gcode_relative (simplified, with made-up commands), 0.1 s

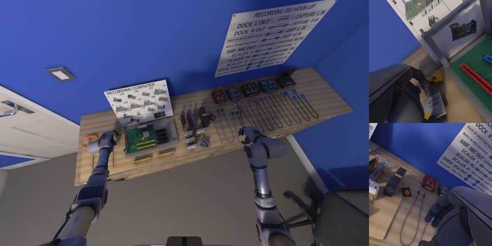R 433 -331 247, 0 0 -100, 100 2 0, 32, tips 15 23 124, 23 70 125, 5 70 126, -13 70 122, -33 70 109. L 492 525 21, 0 0 -100, -97 -25 0, 19, tips 15 -22 108, 23 -69 109, 5 -44 67, -12 -41 59, -27 -37 54. Base. Head 0 66. Camera 220 0 926, 41 0 -91, 0 -100 0

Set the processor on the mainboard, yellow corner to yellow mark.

T1 G91 G1 X0.0 Y0.0 Z0.0 A0.0 B0.0 C0.0 S31.9
T2 G91 G1 X-0.1 Y-0.1 Z10.2 A0.0 B0.0 C0.0 S3.8
T2 M100 (middle) 0.0 0.0 -0.9
T2 M100 (little) 0.0 -1.0 -1.0
